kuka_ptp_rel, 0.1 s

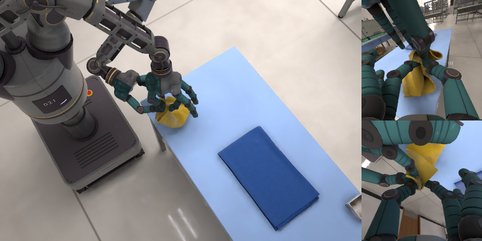R joints -71 76 -20 81 -5 43 10, 479 425 954, 21 -11 -97, 57 82 3, 2, tips 0 -18 233, 37 124 232, 0 12 235, -37 125 232. L joints 94 88 18 142 120 97 -172, 437 403 926, 88 43 -17, 40 -89 -20, 1, tips 0 16 233, 37 -142 223, 0 -13 236, -37 -142 223. Torso joints 213. Camera 1093 176 2396, -34 17 -93, 54 84 -5

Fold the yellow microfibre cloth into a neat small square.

R: PTP_REL {A1 0.11, A2 0.11, A3 0.01, A4 -0.31, A5 -0.02, A6 0.17, A7 -0.06}
R: SET_thumb({thumb_x 0.0, thumb_y -8.1, thumb_z 1.0})
R: SET_index({index_x 0.0, index_y 13.6, index_z -8.3})
R: SET_middle({middle_x 0.0, middle_y 10.0, middle_z 2.0})
R: SET_ring({ring_x 0.0, ring_y 9.5, ring_z -6.2})
L: GRIP(0.0)
